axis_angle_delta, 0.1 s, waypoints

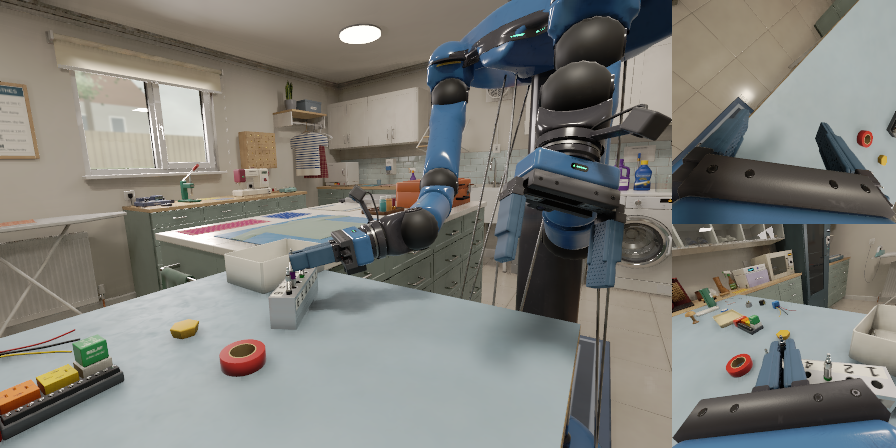R 674 176 102, 98 -12 -18, -13 -99 0, 9. L 442 459 143, 42 27 -87, 87 -39 30, 94. Camera 775 722 256, -30 -94 -17, -95 31 -4

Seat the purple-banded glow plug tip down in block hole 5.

right position: 0.0 0.0 -1.2; gripper: 0.0
left position: 0.0 0.0 0.0
